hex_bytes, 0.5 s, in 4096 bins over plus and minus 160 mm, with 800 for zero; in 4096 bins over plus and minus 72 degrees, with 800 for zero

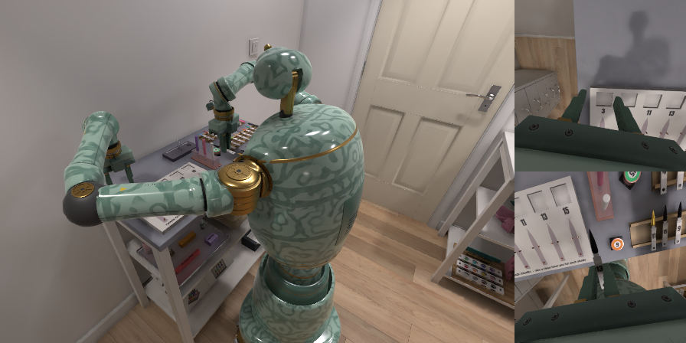R -100 482 803, 1 100 0, 57 0 82, 12. L -433 544 656, 0 100 0, 71 0 70, 50. Base. Camera 625, 2 59 81, 100 -3 0

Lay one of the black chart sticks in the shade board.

800800800800800800FFF8008008008008008008CA79CDD7800
